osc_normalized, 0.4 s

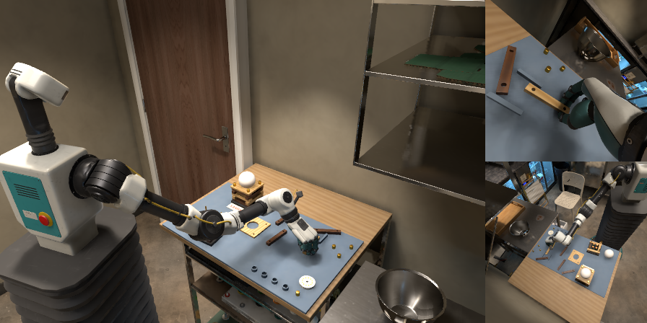R 402 -659 25, 0 0 -100, -29 -96 0, 14, tips 15 31 124, 24 61 125, 7 60 126, -10 40 66, -21 40 59. Base. Camera -629 -852 983, 81 34 -48, 36 -93 -5

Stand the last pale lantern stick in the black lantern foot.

[-0.003, 0.002, 0.002, 0.000, 0.000, 0.000, 1.00, 0.006, 0.030, -0.010, -0.005, -0.010, -0.004, -0.006, -0.006, -0.008, 0.000, 0.000, -0.013, -0.002, 0.000, -0.006, 0.000, 0.000, 0.000]
